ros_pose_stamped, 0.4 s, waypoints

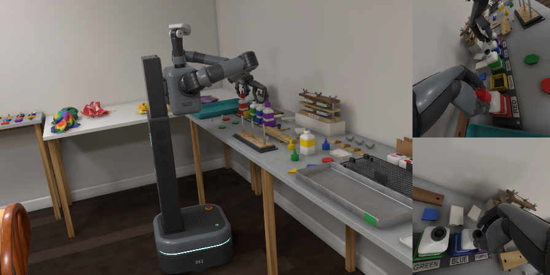R 529 55 142, 0 0 -100, 93 -38 0, 23, tips 16 28 124, 25 68 124, 6 66 125, -14 43 57. L 492 318 137, 1 0 -100, -59 81 0, 28, tips 18 -24 123, 25 -69 125, 6 -69 124, -14 -43 56. Base. Camera -246 -2224 669, 17 94 -29, 97 -21 -10
right_pose: {position: {x: 0.5286, y: 0.0548, z: 0.1416}, orientation: {x: 0.829, y: 0.559, z: 0.000, w: 0.002}}
right_gripper: {position: 0.0230}
right_thumb: {thumb_x: 0.0164, thumb_y: 0.0277, thumb_z: 0.1236}
right_index: {index_x: 0.0254, index_y: 0.0680, index_z: 0.1244}
right_middle: {middle_x: 0.0056, middle_y: 0.0663, middle_z: 0.1248}
right_ring: {ring_x: -0.0136, ring_y: 0.0428, ring_z: 0.0567}
left_pose: {position: {x: 0.4917, y: 0.3178, z: 0.1372}, orientation: {x: -0.310, y: 0.951, z: 0.001, w: 0.004}}
left_gripper: {position: 0.0282}
left_thumb: {thumb_x: 0.0177, thumb_y: -0.0239, thumb_z: 0.1232}
left_index: {index_x: 0.0255, index_y: -0.0687, index_z: 0.1246}
left_middle: {middle_x: 0.0056, middle_y: -0.0686, middle_z: 0.1241}
left_ring: {ring_x: -0.0136, ring_y: -0.0429, ring_z: 0.0563}
base: {forward: 0.0000, left: 0.0000, turn_left: 0.000}

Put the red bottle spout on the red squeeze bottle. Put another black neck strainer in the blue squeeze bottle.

right_pose: {position: {x: 0.5337, y: 0.0263, z: 0.1817}, orientation: {x: 0.839, y: 0.544, z: -0.001, w: 0.001}}
right_gripper: {position: 0.0425}
right_thumb: {thumb_x: 0.0163, thumb_y: 0.0173, thumb_z: 0.1236}
right_index: {index_x: 0.0264, index_y: 0.0765, index_z: 0.1244}
right_middle: {middle_x: 0.0056, middle_y: 0.0767, middle_z: 0.1248}
right_ring: {ring_x: -0.0135, ring_y: 0.0402, ring_z: 0.0648}
left_pose: {position: {x: 0.4926, y: 0.3183, z: 0.1366}, orientation: {x: 0.108, y: 0.994, z: 0.001, w: 0.001}}
left_gripper: {position: 0.0134}
left_thumb: {thumb_x: 0.0168, thumb_y: -0.0329, thumb_z: 0.1212}
left_index: {index_x: 0.0255, index_y: -0.0631, index_z: 0.1235}
left_middle: {middle_x: 0.0056, middle_y: -0.0641, middle_z: 0.1227}
left_ring: {ring_x: -0.0135, ring_y: -0.0430, ring_z: 0.0563}
